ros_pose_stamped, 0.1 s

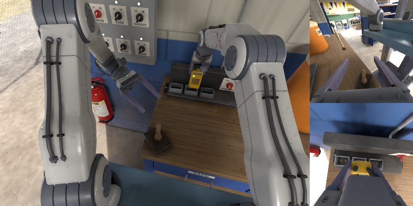R 922 -48 1076, 37 0 -93, 1 -100 0, 58. L 594 121 1151, -42 -84 -35, -89 45 0, 79. Camera 236 18 1569, 64 15 -75, 23 -97 0
right_pose: {position: {x: 0.9224, y: -0.0477, z: 1.0764}, orientation: {x: -0.982, y: -0.003, z: -0.187, w: 0.000}}
right_gripper: {position: 0.0577}
left_pose: {position: {x: 0.5939, y: 0.1214, z: 1.1514}, orientation: {x: 0.430, y: -0.698, z: 0.299, w: 0.488}}
left_gripper: {position: 0.0789}

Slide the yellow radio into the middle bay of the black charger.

right_pose: {position: {x: 0.9269, y: -0.0404, z: 1.0671}, orientation: {x: -0.981, y: 0.000, z: -0.192, w: 0.002}}
right_gripper: {position: 0.0476}
left_pose: {position: {x: 0.5951, y: 0.1228, z: 1.1594}, orientation: {x: 0.435, y: -0.710, z: 0.292, w: 0.471}}
